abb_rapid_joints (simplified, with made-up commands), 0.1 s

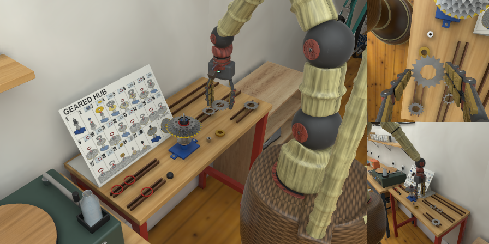R joints 38 8 27 108 -3 38 57, 395 -298 143, -3 -1 -100, 100 -6 -3, 74. Torso joints 213. Base. Camera 55 821 919, 33 -73 -60, -91 -41 -1
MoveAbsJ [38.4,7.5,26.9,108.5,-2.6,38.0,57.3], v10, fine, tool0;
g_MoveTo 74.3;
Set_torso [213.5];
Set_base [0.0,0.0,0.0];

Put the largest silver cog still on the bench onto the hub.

MoveAbsJ [32.8,5.2,25.6,109.2,-1.8,41.6,62.8], v400, fine, tool0;
g_MoveTo 63.3;
